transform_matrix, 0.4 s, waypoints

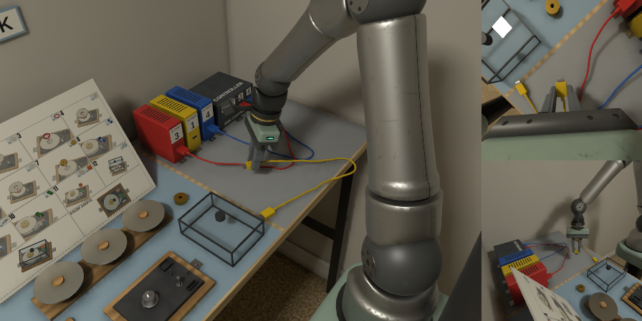R 447 -153 73, 13 18 -98, 80 -60 0, 20. Base. Camera -43 452 725, 51 -58 -64, -78 -63 -5
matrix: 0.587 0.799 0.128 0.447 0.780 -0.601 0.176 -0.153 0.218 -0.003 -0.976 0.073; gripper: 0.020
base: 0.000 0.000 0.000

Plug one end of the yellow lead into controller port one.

matrix: 0.869 0.452 0.201 0.524 0.440 -0.892 0.101 -0.231 0.224 0.001 -0.974 0.073; gripper: 0.000
